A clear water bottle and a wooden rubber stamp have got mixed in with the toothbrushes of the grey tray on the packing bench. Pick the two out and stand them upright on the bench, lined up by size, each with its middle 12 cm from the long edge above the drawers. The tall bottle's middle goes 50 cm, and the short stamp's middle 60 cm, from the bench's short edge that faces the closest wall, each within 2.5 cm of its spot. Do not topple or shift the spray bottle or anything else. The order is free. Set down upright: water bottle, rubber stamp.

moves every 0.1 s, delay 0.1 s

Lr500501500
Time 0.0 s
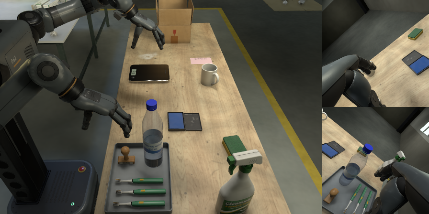C540 R461621374500600499600500502096t517487622i529606624m506607625r482607621e367616333 L484618493499600500400499498096t517513622i529394624m506393625r482393621e412597563

R504496497 L498503493500499500500t500495502i499506501m500506500r501506500
R511491491 L496507483499498499500t500489502i499511501m500512500r501512500
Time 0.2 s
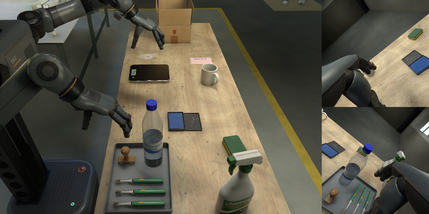C540 R461621374500600499600500502096t517487622i529606624m506607625r482607621e367616333 L484618493499600500400499498096t517512622i529394624m506393625r482394621e412597563

R517485486 L494512471498496498500i499512501m500512500r501512500
R521482483 L492516462498494497500t500489500i499512500m500512500r501512500
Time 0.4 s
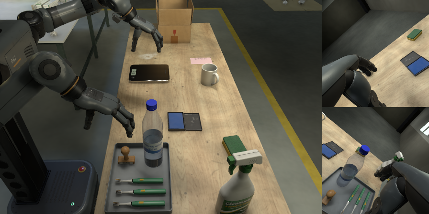C540 R464618372500600499600500502096t517487622i529606624m506607625r482607621e369614333 L483620488500600499400500496086t517505624i528403625m506402625r483402621e413597561

R522481482 L491518456497494496500t500490500i499512500m500512500r501512500
R520483483 L490519453497493496500t500490500i499511500m500512500r501512500
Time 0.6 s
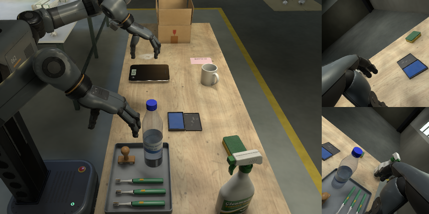C540 R469615368500600499600500502096t517487622i529606624m506607625r482607621e371610334 L481624479503600498400503491073t517499624i527410625m506409625r483409621e416598558

R516486487 L489520452497493497500t500489500i499510500m500512500r501511500
R514488489 L488520450497493497500t500490500i500505500m500505500r500505500
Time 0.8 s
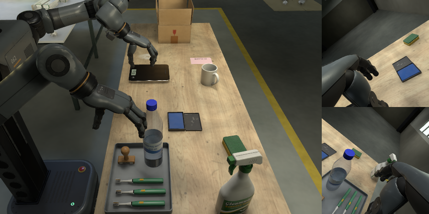C540 R473611365499600499600501502096t517487622i529606623m506607625r482607621e374606334 L479628469506600496401505486059t517493624i527418625m506417625r484417621e420599552

R509492493 L489521451497493496500t500502500i500501500m500501500r500503500
L489520452497493496500t500493499i500506499m500504499e515510459
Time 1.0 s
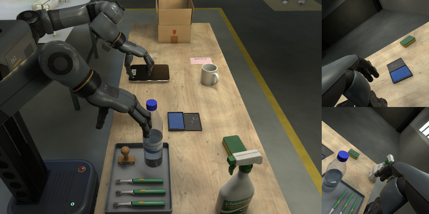C540 R476609362500600499600500501096t517487622i529606623m506607625r482607621e376604335 L477633458508599494402507480050t517487624i526421625m506420625r485421621e424600544

L489520452497493496500t500499500i500502500m500502500e513511456
L489520452496493496500t500496500r500501500
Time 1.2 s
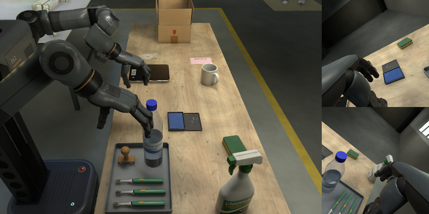C540 R476608362500600499600500501096t517487622i529606623m506607625r482607621e377604335 L475637448511599492404509475047t517486624i526424624m506422624r485421621e427602535

L489520451496493496500t500492499i500503500m500502500e507501453
R500500500 L489521451497493497500t500499500i500499500m500500501e503494450
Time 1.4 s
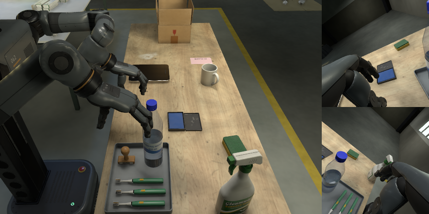C540 R476609362500600499600500501096t517487622i529606623m506607625r482607621e377603335 L473642437515598490406511469045t517485624i526423625m506422625r485422621e430604525

L489520451497493496500m500499500e499488448
L489519453497493496500m500499500e495489448
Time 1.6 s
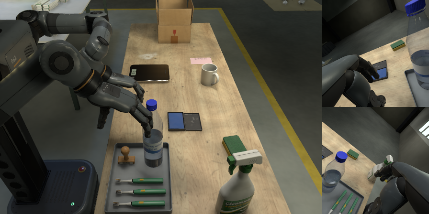C540 R476609362500600499600500501096t517487622i529606623m506607625r482607621e377604335 L470646426518598490408513464042t517482623i526424625m506423625r485422621e430603514

L489519455497494496500e491495450
L490518458497494497500e487495452
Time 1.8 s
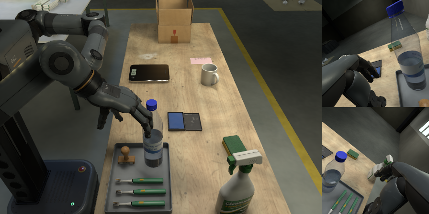C540 R476608362500600499600500501096t517487622i529606623m506607625r482607621e377603335 L468650416521597489410515459045t517484624i526423625m506422625r485422621e429600503

L492518464497495497500e486498456
L494516470497496497500e486500465
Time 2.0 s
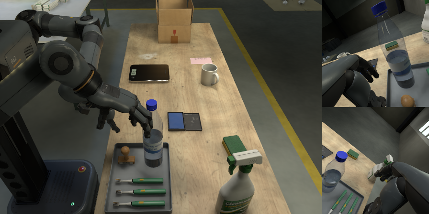C540 R476609362500600499600500501096t517487622i529606623m506607625r482607621e377604335 L466654407524596488412516454045t517484624i526423625m506422625r485422621e427600492

L494517479498496498500e487502473
L497517490498497499500e492502484
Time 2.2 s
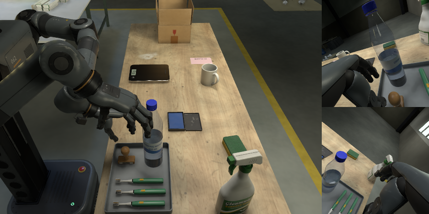C540 R476609362500600499600500501096t517487622i529606623m506607625r482607621e377604335 L465658401526596487414517451045t517484624i526423625m506422625r485422621e423599484

L499512496e497504493
L500505500e500502498
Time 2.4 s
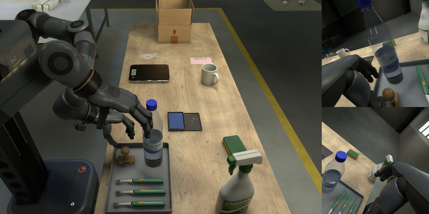C540 R476608362500600499600500501096t517487622i529606623m506607625r482607621e377604335 L465662399527595487415517449045t517484624i526423625m506422625r485422621e421600480

L500501501500500499500
hold
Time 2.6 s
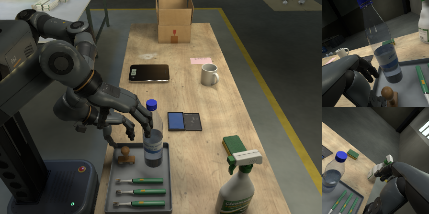C540 R476609362500600499600500501096t517487622i529606623m506607625r482607621e377604335 L465662399527595486415517449045t517484624i526423625m506422625r485422621e421601479

L499500500500500500500
Le501504501
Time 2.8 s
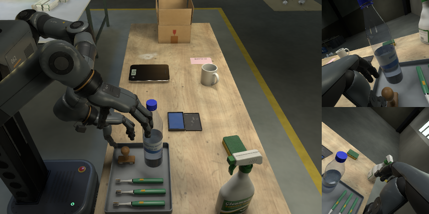C540 R476609362500600499600500501096t517487622i529606623m506607625r482607621e377604335 L465662399528595486416518449045t517484624i526423625m506422625r485422621e421600479

Le502510503
Le502514504
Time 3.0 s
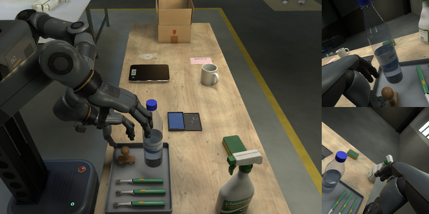C540 R476609362500600499600500501096t517487622i529606623m506607625r482607621e377604335 L465662399528595486416517449045t517484624i526423625m506422625r485422621e421601479

L500501499
L501502498
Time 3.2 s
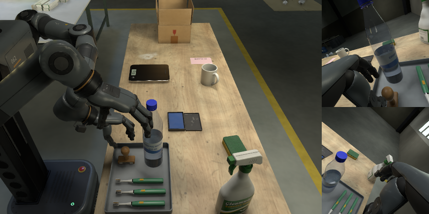C540 R476609362500600499600500501096t517487622i529606623m506607625r482607621e377604335 L465662399528595486416517449045t517484624i526423625m506422625r485422621e422604480

L502503496
L502504496
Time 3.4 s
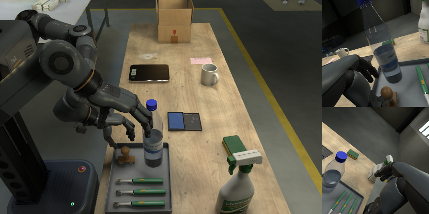C540 R476609362500600499600500501096t517487622i529606623m506607625r482607621e377604335 L465663399528595486416517449045t517484624i526423625m506422625r485422621e421605480

L502504497
L501504497
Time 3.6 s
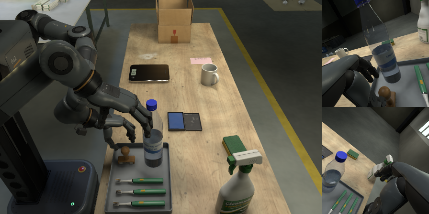C540 R476609362500600499600500501096t517487622i529606623m506607625r482607621e377604335 L465664398528595487416517449045t517484624i526423625m506422625r485422621e421605479

L501504497
L502504496
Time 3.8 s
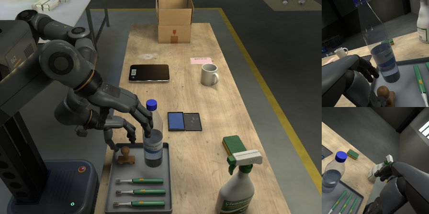C540 R476609362500600499600500501096t517487622i529606623m506607625r482607621e377604335 L466665397528595487416517449045t517484624i526423625m506422625r485422621e420606478

L502504497
L501505498
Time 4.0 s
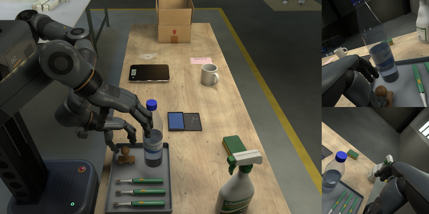C540 R476609362500600499600500501096t517487622i529606623m506607625r482607621e377604335 L466666396528595486416517449045t517484624i526423625m506422625r485422621e420606477

L500505499
L500505500
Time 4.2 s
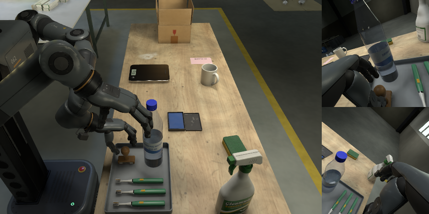C540 R476609362500600499600500501096t517487622i529606623m506607625r482607621e377604335 L466667396528595487416517449045t517484624i526423625m506422625r485422621e419607476

L500505501
L500506501
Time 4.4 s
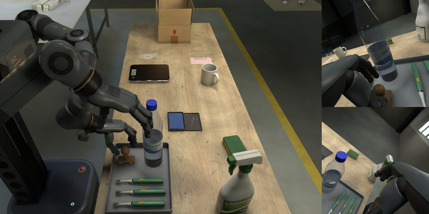C540 R476609362500600499600500501096t517487622i529606623m506607625r482607621e377604335 L466668396528595486416517449045t517484624i526423625m506422625r485422621e419607476

L500506500e499507499
L500506500e499508499
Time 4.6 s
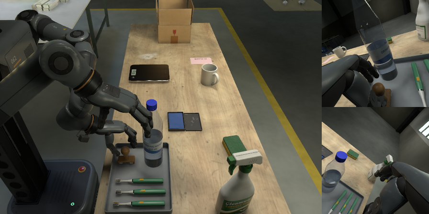C540 R476609362500600499600500501096t517487622i529606623m506607625r482607621e377604335 L466669396528595486416517449045t517484624i526423625m506422625r485422621e419608476

L499505500e500507501
L499505500
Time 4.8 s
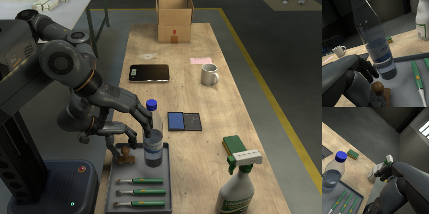C540 R476609362500600499600500501096t517487622i529606623m506607625r482607621e377603335 L466671396528595487416517449045t517484624i526423625m506422625r485422621e419610476

L500503500
L500502500
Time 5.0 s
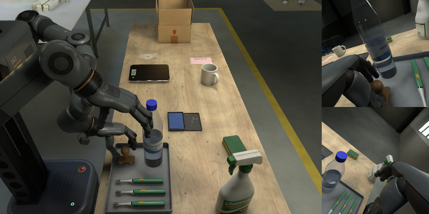C540 R476609362500600499600500501096t517487622i529606623m506607625r482607621e377604335 L466672396528595486416517449045t517484624i526423625m506422625r485422621e419611476

hold
hold
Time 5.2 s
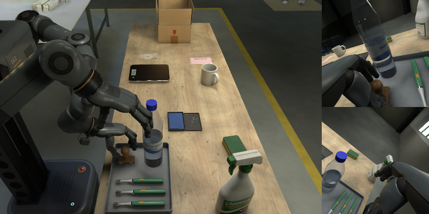C540 R476608362500600499600500501096t517487622i529606623m506607625r482607621e377604335 L466672396528595486416517449045t517484624i526423625m506422625r485422621e419611476

Lt500499500i500501500m500501500r500501500
Lt500494500i500505500m500505500r500505500
L500500500m500505500
Lt500495500i500505500m500505500r500505500
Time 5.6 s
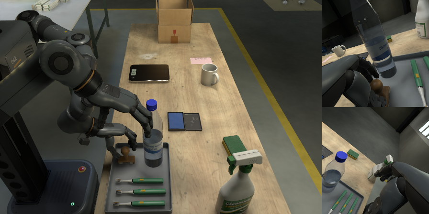C540 R476609362500600499600500501096t517487622i529606623m506607625r482607621e377604335 L466672396528595486416517449042t517482624i526424625m506424625r485424621e419611476

Lt500496500i500505500m500505500r500505500
Lt500496500i500505500m500505500r500505500
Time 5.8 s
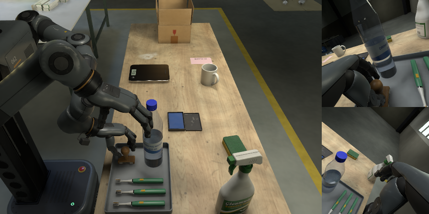C540 R476609362500600499600500501096t517487622i529606623m506607625r482607621e377604335 L466672396528595486416517449035t517479624i526428625m506427625r485427621e419611476

Lt500496500i500505500m500505500r500505500
Lt500495500i500505500m500505500r500505500
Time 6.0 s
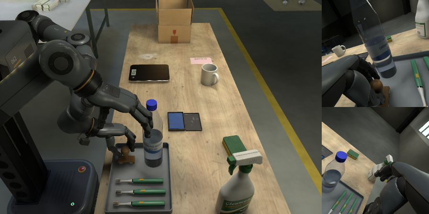C540 R476609362500600499600500501096t517487622i529606623m506607625r482607621e377604335 L466672396528595486416517449029t517476624i526431625m506431625r485430621e419611476

Lt500498500i499505500m500505500r500505500
Lt500500499i500500499m500505500r500505500
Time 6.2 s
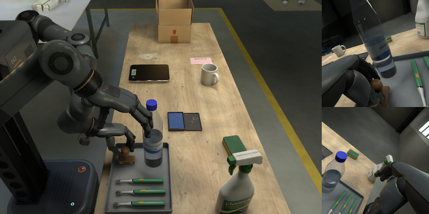C540 R476609362500600499600500501096t517487622i529606623m506607625r482607621e377604335 L466672396528595486416517449025t517475624i525433625m506434625r486433621e419611476

Lm500505500r500505500
Lt500496499i500503499m500500499r500505500
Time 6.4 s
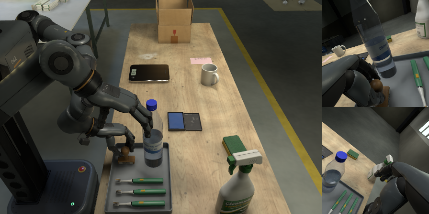C540 R476609362500600499600500501096t517487622i529606623m506607625r482607621e377604335 L466672396528595486416517449024t517475624i525434625m506436625r486436621e419611476

Lt500492499i500505500m500500499e500495500
L500493501
